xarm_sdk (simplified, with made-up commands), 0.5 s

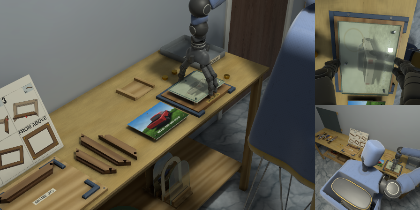R 622 -184 54, -2 0 -100, -100 -2 2, 145, tips 0 -85 177, 15 83 178, -15 82 178. Base. Camera -494 1402 1253, 53 -63 -56, -76 -65 0
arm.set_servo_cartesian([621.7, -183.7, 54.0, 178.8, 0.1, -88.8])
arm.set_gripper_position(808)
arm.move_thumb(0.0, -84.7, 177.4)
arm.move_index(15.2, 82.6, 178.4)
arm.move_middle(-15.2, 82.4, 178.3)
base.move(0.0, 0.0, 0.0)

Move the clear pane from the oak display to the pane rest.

arm.set_servo_cartesian([621.3, -183.4, 59.8, 178.7, 0.1, -88.8])
arm.set_gripper_position(724)
arm.move_thumb(0.0, -68.1, 181.3)
arm.move_index(15.2, 69.9, 181.4)
arm.move_middle(-15.2, 68.9, 181.2)
base.move(0.1, 0.0, 0.0)
